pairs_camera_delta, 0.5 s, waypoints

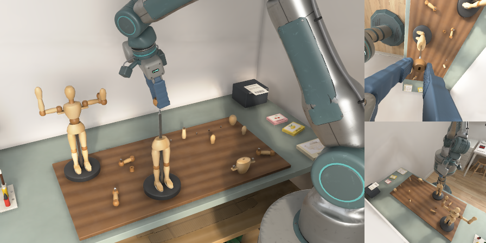R -66 -68 1116, 19 73 65, -39 -55 74, 29. Camera 844, 0 -86 -51

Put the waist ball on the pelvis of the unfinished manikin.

position x=+1 y=+6 z=+3 rotation rx=+0.3 ry=+0.3 rz=-0.1 grip=-5
